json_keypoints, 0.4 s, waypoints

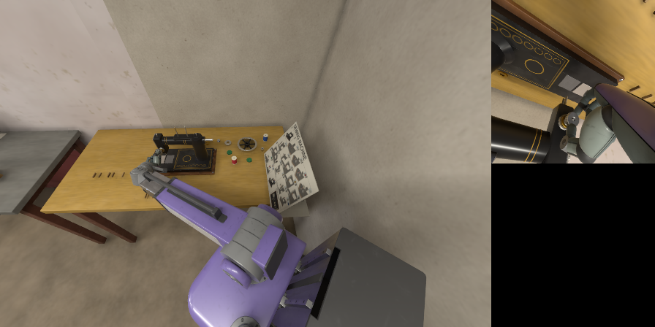R 745 -144 953, 55 -83 13, 32 6 -95, 1, tips 18 31 103, 18 64 104, 7 32 76, -8 29 69, -16 30 60. Base. Head -55 52. Camera -1 110 1669, 35 -50 -79, -82 -58 0
{"arm": {"points": [679.0, -44.8, 937.2, 741.2, -144.7, 963.4, 748.0, -143.4, 943.2], "thumb": [17.6, 31.5, 103.5], "index": [18.1, 63.9, 104.5], "middle": [6.6, 31.9, 75.5], "ring": [-8.0, 28.7, 68.9], "little": [-16.4, 29.9, 59.9]}, "base": [0.0, 0.0, 0.000], "head": [-0.958, 0.908]}

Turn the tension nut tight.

{"arm": {"points": [684.1, -41.9, 946.7, 735.0, -150.4, 959.1, 750.6, -142.3, 949.5], "thumb": [18.7, 41.0, 99.2], "index": [20.0, 53.4, 99.4], "middle": [6.6, 31.6, 71.2], "ring": [-7.9, 28.3, 63.9], "little": [-16.5, 30.0, 58.5]}}
